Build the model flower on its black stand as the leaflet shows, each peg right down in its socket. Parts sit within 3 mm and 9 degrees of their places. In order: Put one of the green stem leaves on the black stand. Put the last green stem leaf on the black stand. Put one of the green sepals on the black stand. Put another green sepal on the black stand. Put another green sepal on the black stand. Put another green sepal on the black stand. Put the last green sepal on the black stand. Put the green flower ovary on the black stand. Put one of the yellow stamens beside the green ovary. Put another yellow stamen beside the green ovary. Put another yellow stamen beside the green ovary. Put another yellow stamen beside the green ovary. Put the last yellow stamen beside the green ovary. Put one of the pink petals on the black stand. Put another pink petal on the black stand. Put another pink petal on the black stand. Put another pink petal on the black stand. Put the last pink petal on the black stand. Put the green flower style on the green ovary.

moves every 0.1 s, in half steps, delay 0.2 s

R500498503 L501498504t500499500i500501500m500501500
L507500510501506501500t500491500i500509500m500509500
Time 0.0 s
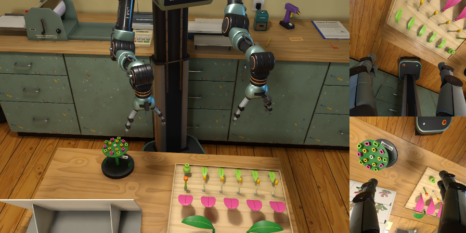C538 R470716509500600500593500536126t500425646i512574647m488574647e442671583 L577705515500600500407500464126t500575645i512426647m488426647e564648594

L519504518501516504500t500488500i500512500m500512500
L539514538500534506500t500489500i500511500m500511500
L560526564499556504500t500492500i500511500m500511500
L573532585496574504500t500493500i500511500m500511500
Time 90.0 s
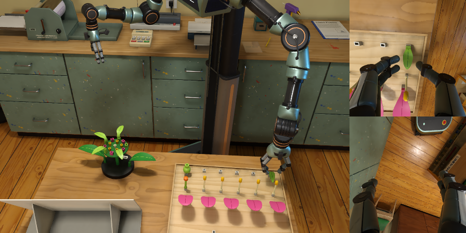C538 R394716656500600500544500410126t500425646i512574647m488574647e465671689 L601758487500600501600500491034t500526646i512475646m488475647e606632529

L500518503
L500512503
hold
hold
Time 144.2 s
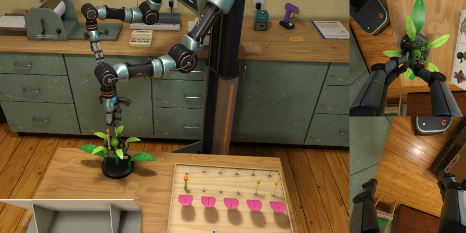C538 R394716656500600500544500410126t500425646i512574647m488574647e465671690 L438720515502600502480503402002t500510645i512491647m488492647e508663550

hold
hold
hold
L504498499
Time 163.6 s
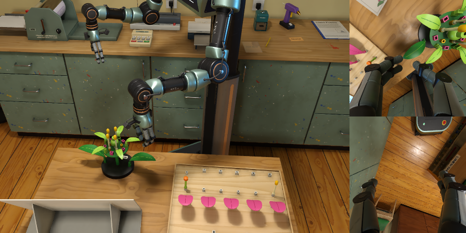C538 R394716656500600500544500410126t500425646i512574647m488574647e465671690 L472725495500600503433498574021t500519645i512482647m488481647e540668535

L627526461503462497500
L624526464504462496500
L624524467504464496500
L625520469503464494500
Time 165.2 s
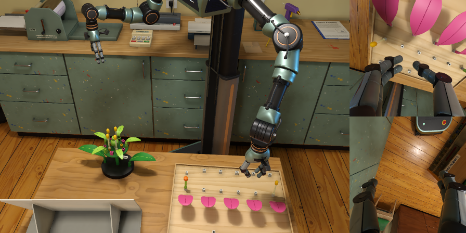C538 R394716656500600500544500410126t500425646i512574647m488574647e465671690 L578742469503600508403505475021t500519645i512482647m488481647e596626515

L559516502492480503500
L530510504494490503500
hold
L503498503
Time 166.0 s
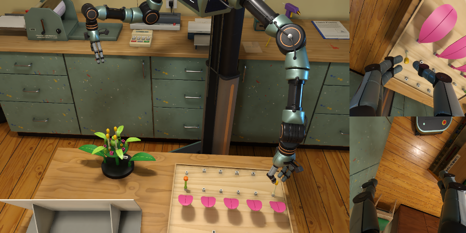C538 R394716655500600500544500410126t500425646i512574647m488574647e464671689 L599747467500600500411500455021t500519645i512482647m488481647e600628519

hold
L499498504
hold
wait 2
L501506504
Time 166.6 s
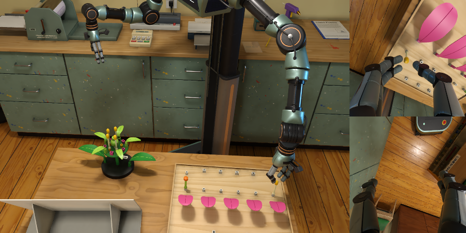C538 R394716655500600500544500410126t500425646i512574647m488574647e465671689 L599747467500600500411500455021t500519645i512482647m488481647e600628519

L500518506
L500524506
L499522504
L500516503
L501512504
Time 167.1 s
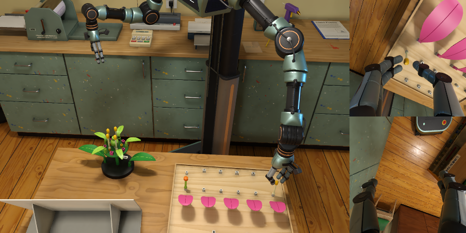C538 R394716656500600500544500410126t500425646i512574647m488574647e465671689 L598750468499600500411500454021t500519645i512482647m488481647e599633521

hold
hold
hold
hold
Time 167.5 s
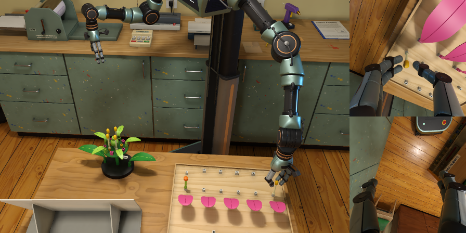C538 R394716655500600500544500410126t500425646i512574647m488574647e465671689 L598753468500600500411500454021t500519645i512482647m488481647e597637523

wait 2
L501496501
hold
L501498501
hold
Lt500496500i500505500m500504500
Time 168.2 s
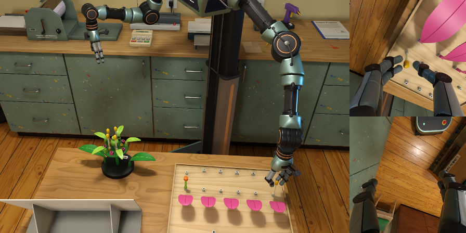C538 R394716656500600500544500410126t500425646i512574647m488574647e465671689 L598753468500600500411500455021t500519645i512482647m488481647e597636522

Lt500495500i500506500m500505500
Lt500495500i500506500m500505500
Lt500495500i500506500m500505500
Lt500495500i500506500m500505500
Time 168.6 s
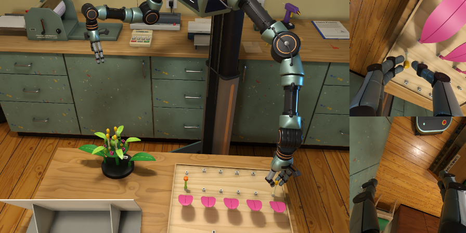C538 R394716656500600500544500410126t500425646i512574647m488574647e465671689 L598753468500600500411500455013t500516645i512486647m488485647e597637522

Lt500495500i500506500m500505500
Lt500495500i500506499m500506500
Lt500499500i500502499m500501500
Lt500496498i500503498m500503498
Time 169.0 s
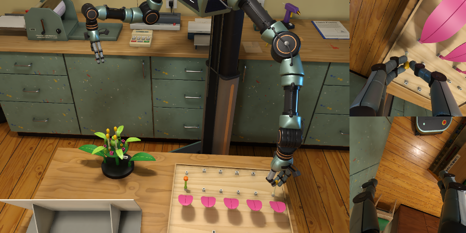C538 R394716656500600500544500410126t500425646i512574647m488574647e465671689 L598753468500600500411500455003t500511646i512492648m488489647e597637522

Lm500503498
Lt500495498i500504499m500505498
hold
hold
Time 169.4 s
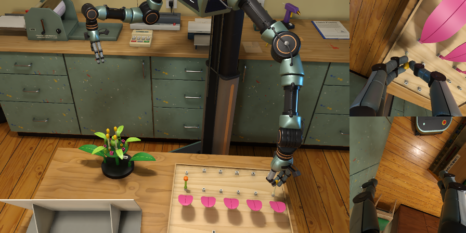C538 R394716656500600500544500410126t500425646i512574647m488574647e465671689 L598753468500600500411500455002t500510645i512493646m488490647e597637522

L501480501
L499464501
L487462504
L469472509504502501500
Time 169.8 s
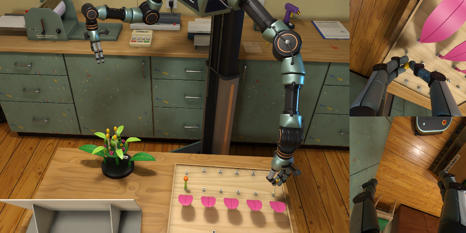C538 R394716655500600500544500410126t500425646i512574647m488574647e465671689 L599751468500600500411500455001t500510646i512494647m488490647e598635522

L437478514510504501500
L407482515514508500500
L381482513513510498500
L371480515510510498500
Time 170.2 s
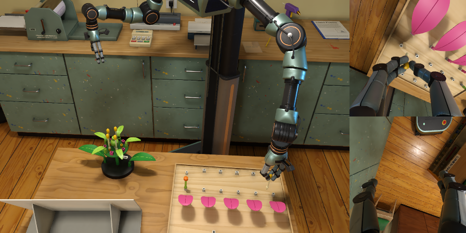C538 R394716656500600500544500410126t500425646i512574647m488574647e465671689 L589746469499600505410502456001t500510646i512494647m488490647e599627518

L367478516507510498500
L370478519504510499500
L372478523501510499500
L373476527500508500500
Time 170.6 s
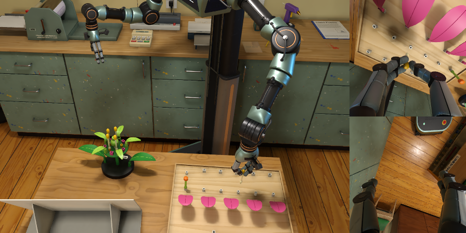C538 R394716655500600500544500410126t500425646i512574647m488574647e465671689 L562742472502599511407506464001t500510646i512494647m488490647e594629515

L373476530499506501500
L370474533499506504500
L372472534499508504500
L373470533499508504500
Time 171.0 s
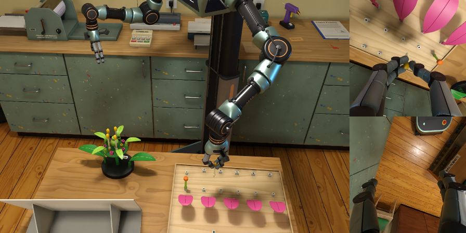C538 R394716656500600500544500410126t500425646i512574647m488574647e465671690 L535737477502599511405506469001t500510646i512494647m488490647e587640517

L376468533497508506500
L376464533496508504500
L375460534493510504500
L377458534492510506500
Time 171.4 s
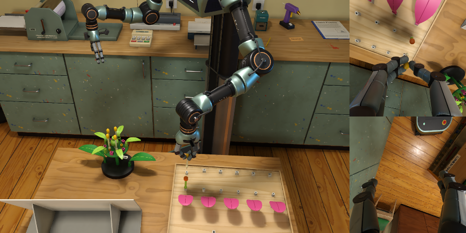C538 R394716656500600500544500410126t500425646i512574647m488574647e465671690 L505730484500600509403502475001t500510646i512494647m488490647e570656523

L380458534492508506500
L379460536490508504500
L379462541492506503500
L380466548494506500500
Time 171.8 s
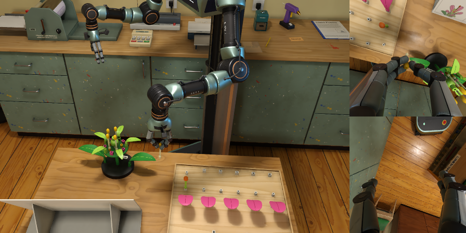C538 R394716656500600500544500410126t500425646i512574647m488574647e465671690 L482723490497600504402498481001t500510646i512494647m488490647e555664528

L385470555497506497500
L386476562499506496500t500495498i500502499
L406490559501506496500
L427502552501508496500
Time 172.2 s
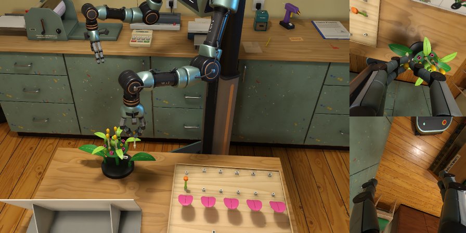C538 R394716656500600500544500410126t500425646i512574647m488574647e465671690 L453716502498600501401498486001t500510646i512494647m488490647e523667541

L461518532
L487524513
L501518501500500500500
hold
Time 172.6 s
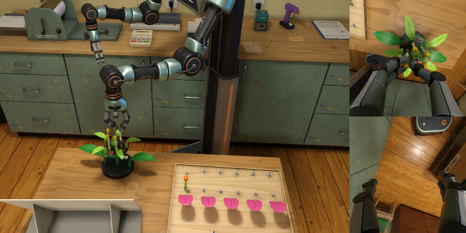C538 R394716656500600500544500410126t500425646i512574647m488574647e465671690 L443719509501600502401501489001t500510646i512494647m488490647e513664546

hold
hold
hold
hold
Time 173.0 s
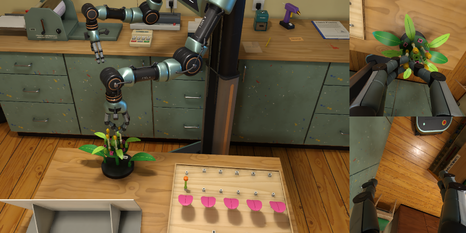C538 R394716656500600500544500410126t500425646i512574647m488574647e465671690 L443720509501600502401501489001t500510646i512494647m488490647e512664547

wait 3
L503498500
L504498499
hold
L503498500
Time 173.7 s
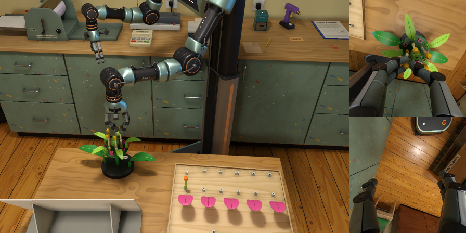C538 R394716656500600500544500410126t500425646i512574647m488574647e465671690 L443720509501600502401501489001t500510646i512494647m488490647e513664547

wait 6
L500500500499500499500
L499502499499500496500
L500504500
L503506503
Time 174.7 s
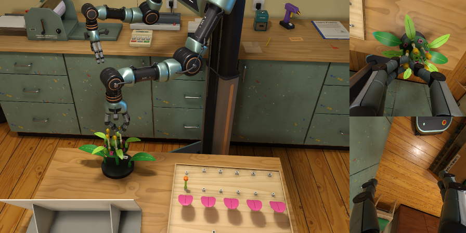C538 R394716656500600500544500410126t500425646i512574647m488574647e465671690 L443720508501600501401502489001t500510646i512494647m488490647e511664547

L503506503
L503506503
L503508503
L501508501
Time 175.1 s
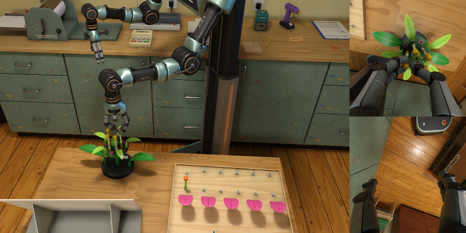C538 R394716656500600500544500410126t500425646i512574647m488574647e465671690 L443722509503600501401503489001t500510646i512494647m488490647e511664547

L503508500
L503508500
L503508500
L503506500
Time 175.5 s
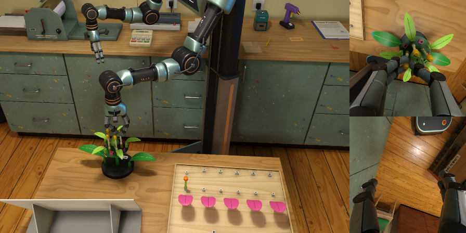C538 R394716656500600500544500410126t500425646i512574647m488574647e465671690 L443724509503600501401503489001t500510646i512494647m488490647e511664547

hold
hold
L503498500
hold
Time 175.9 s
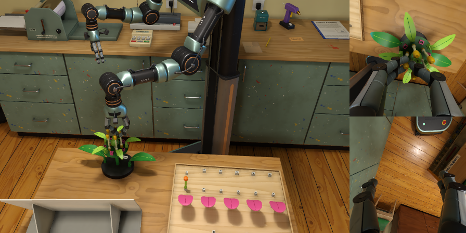C538 R394716656500600500544500410126t500425646i512574647m488574647e465671690 L443725509503600501401503489000t500510645i512494647m488490647e511664547

hold
L501498501
hold
hold
Lt500498499i500501500m500503499
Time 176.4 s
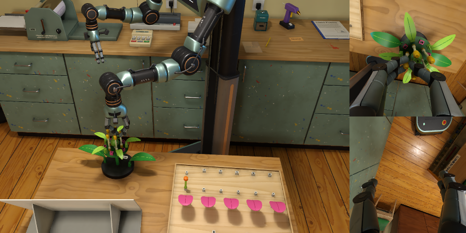C538 R394716656500600500544500410126t500425646i512574647m488574647e465671690 L443725509503600501401503489001t500510645i512494647m488490647e511664547

Lt500499500i500501500m500501500
Lt500502500i500498500m500498500
Lt500503500i500497500m500497500
Lt500504500i500496500m500496500
Lt500508500i500489500m500492500
Li500487500m500491500
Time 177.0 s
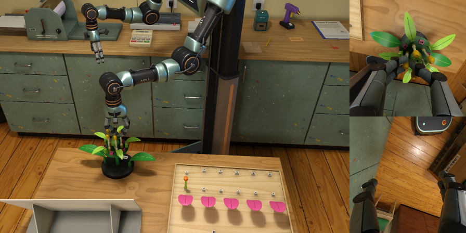C538 R394716656500600500544500410126t500425646i512574647m488574647e465671690 L443725509503600501401503489005t500512646i512492647m488488647e511664547

Li500487499m500491499
Li500494500m500497500
Li500501500m500501500
L503490500m500503500
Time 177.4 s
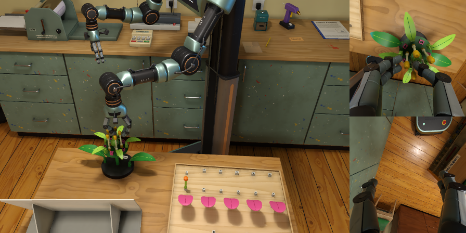C538 R394716656500600500544500410126t500425646i512574647m488574647e465671690 L443725509503600501401503489023t500519646i512479646m488479647e511664547

L503476500
L506466497499506501500
L514462491499518501500
L531470477499542499500
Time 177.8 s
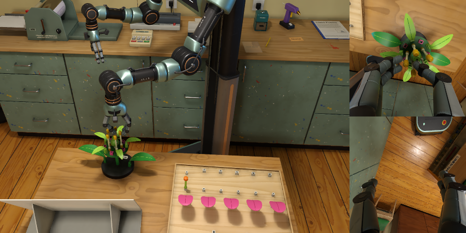C538 R394716656500600500544500410126t500425646i512574647m488574647e465671690 L443722509502600501401502490021t500519646i512481647m488481647e511664547

L549486461497568497500
L566504447494592497500
L576518440493604496500
L580526435493610493500
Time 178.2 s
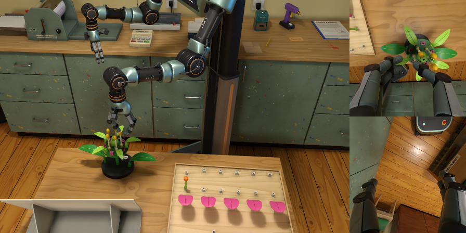C538 R394716656500600500544500410126t500425646i512574647m488574647e465671690 L450718503503600498404503526021t500519646i512482647m488481647e516665544

L580534435493610490500
L580538435491612489500
L580536438490610487500
L580532438490610485500
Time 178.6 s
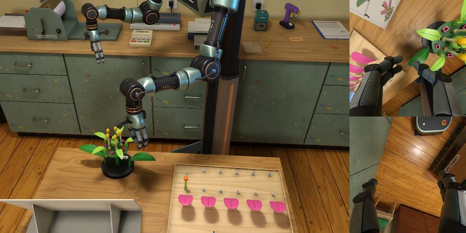C538 R394716656500600500544500410126t500425646i512574647m488574647e465671690 L466724489504599490451511587021t500519646i512482647m488481647e530667538

L581532439491610483500
L580530441491608480500
L583532441491610477500
L583538438490610476500
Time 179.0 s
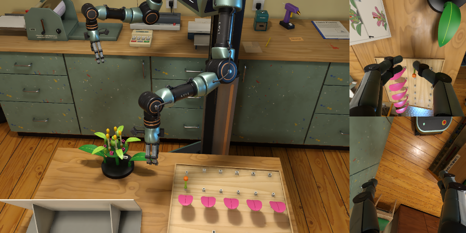C538 R394716656500600500544500410126t500425646i512574647m488574647e465671690 L485732474503598480538518591021t500519646i512482647m488481647e548666531

L580542438488608478500
L577546438486606475500
L569544444486596475500
L556538457487578479500
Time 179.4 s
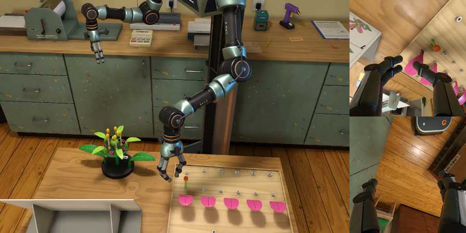C538 R394716656500600500544500410126t500425646i512574647m488574647e465671690 L499740462501596472589512543021t500519646i512482647m488481647e557664528

L538524470491554486500
L522512486494530492500
hold
hold
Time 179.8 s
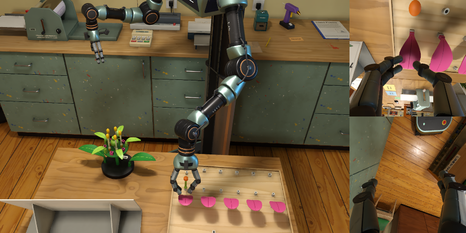C538 R394716656500600500544500410126t500425646i512574647m488574647e465671690 L509748453497594465600501495021t500519646i512482647m488481647e562662527

hold
hold
L501498501
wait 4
L500496503
L499496504
hold
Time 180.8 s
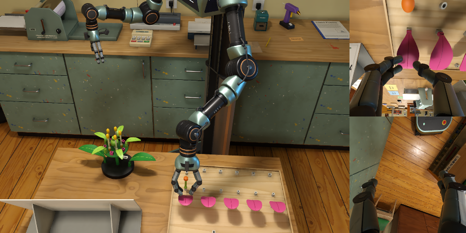C538 R394716656500600500544500410126t500425646i512574647m488574647e465671690 L510748453497593464600500492021t500519646i512482647m488481647e562662527

hold
L501498501
hold
Lt500508500i500492500m500492500
Lt500517500i500483500m500484500
Lt500520500i500480500m500480500
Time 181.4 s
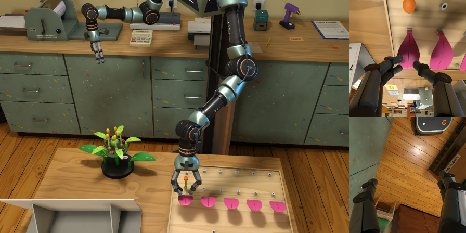C538 R394716656500600500544500410126t500425646i512574647m488574647e465671690 L510748453497593464600500492021t500520646i512481647m488481647e562662527

Li500485500
hold
hold
hold
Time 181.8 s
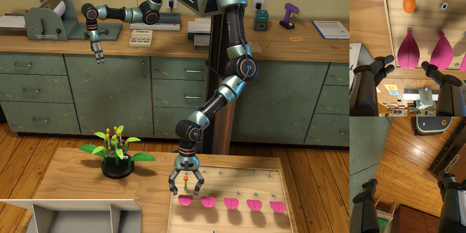C538 R394716656500600500544500410126t500425646i512574647m488574647e465671690 L510748453497593464600500492060t500539646i512462647m488462647e562662527

hold
L501502499
L503512494500502500500
L503520491
L503524491
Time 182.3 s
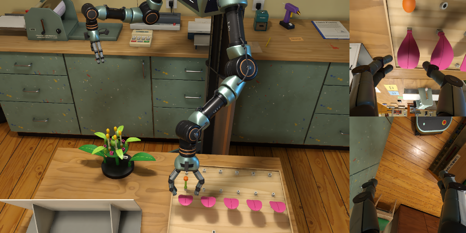C538 R394716656500600500544500410126t500425646i512574647m488574647e465671690 L510748452497593464600500492063t500541646i512460647m488460647e562662527

L500518492
L501512496
L501504499
hold
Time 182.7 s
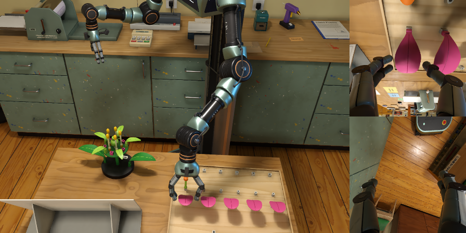C538 R394716656500600500544500410126t500425646i512574647m488574647e465671690 L510753450497593464600500491063t500541646i512460647m488460647e556662526

hold
Lt500496500i500504500m500504500
Lt500495500i500505500m500505500
Lt500495500i500505500m500505500
Lt500495500i500505500m500505500
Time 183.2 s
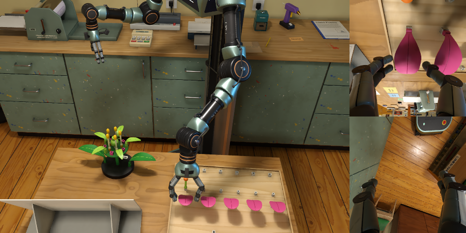C538 R394716656500600500544500410126t500425646i512574647m488574647e465671690 L510754450497593464600500491058t500538646i512463647m488463647e556663526

Lt500495500i500505500m500505500
Lt500498500i500502500m500501500
Lt500495498i500504499m500503499
hold
Lt500493499i500506499m500504499
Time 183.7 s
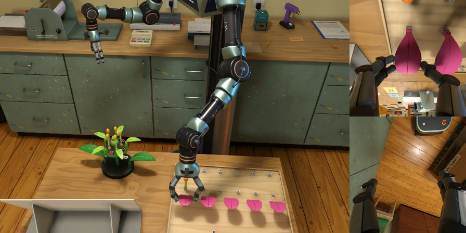C538 R394716656500600500544500410126t500425646i512574647m488574647e465671690 L510754450497593464600500491052t500535646i512465647m488467647e556663526

hold
hold
L501480501t500494499
L500464503
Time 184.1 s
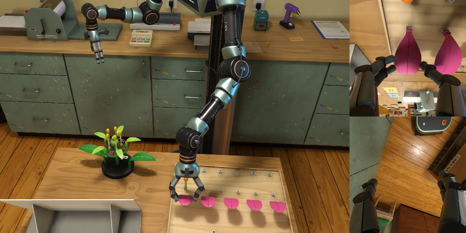C538 R394716656500600500544500410126t500425646i512574647m488574647e465671690 L510754450497593464600500491051t500534645i512465647m488467646e556663526

L490458507500506500500
L472460515501512499500
L442458528504522499500
L413454538504532499500
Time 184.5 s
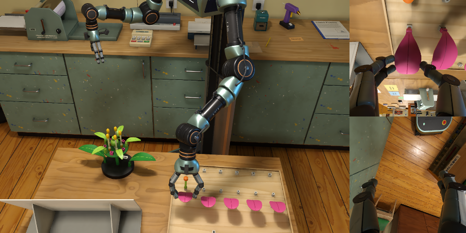C538 R394716656500600500544500410126t500425646i512574647m488574647e465671690 L509749450496593464599500490051t500534646i512465647m488467646e560662526

L397450545504538499500
L393450547504540499500
L393448547504540501500
L393446547503538503500
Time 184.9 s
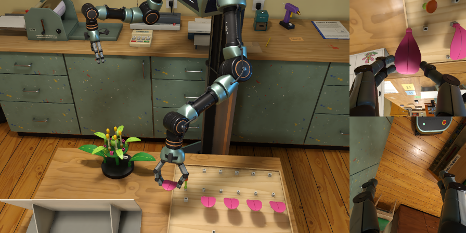C538 R394716656500600500544500410126t500425646i512574647m488574647e465671690 L492739457490594468595499469051t500534646i512465647m488467646e556663527

L393444550503540503500
L396440552503542503500
L400438554501544501500
L400438557500544503500
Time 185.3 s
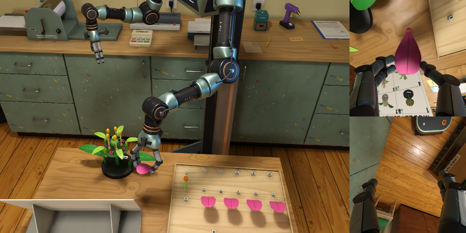C538 R394716656500600500544500410126t500425646i512574647m488574647e465671690 L466727469480595476580501440051t500534646i512465647m488467646e541665530

L396444555500540506500
L396454552499534510500
L392464551497528514500
L389476554497526517500
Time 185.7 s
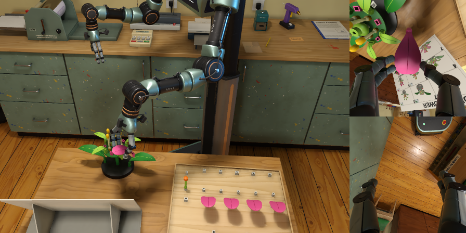C538 R394716656500600500544500410126t500425646i512574647m488574647e465671690 L447716479472594482560503420051t500534646i512465647m488467646e530665533

L398488565496530516500
L413502578493538510500
L447520586492546503500
L477534581490548499500
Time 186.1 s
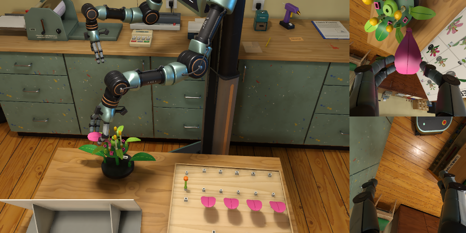C538 R394716656500600500544500410126t500425646i512574647m488574647e465671690 L421712492458590489538506408051t500534646i512465647m488467646e513662542

L498538554493532499500
L503530523496514499500
L506520506
hold
